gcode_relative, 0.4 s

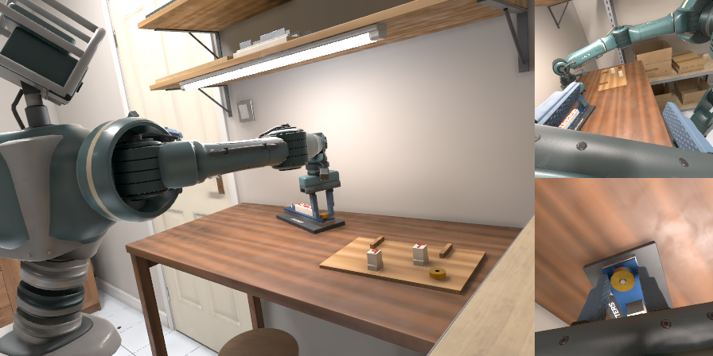R 619 -309 949, 0 0 -100, -74 68 0, 37. L 445 104 1212, -23 -95 -20, -85 29 -43, 110. Base. Camera -405 -747 1266, 85 51 -17, 49 -86 -15

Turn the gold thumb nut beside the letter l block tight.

T1 G91 G1 X-0.1 Y0.4 Z0.0 A0.0 B0.0 C47.8 S37.3
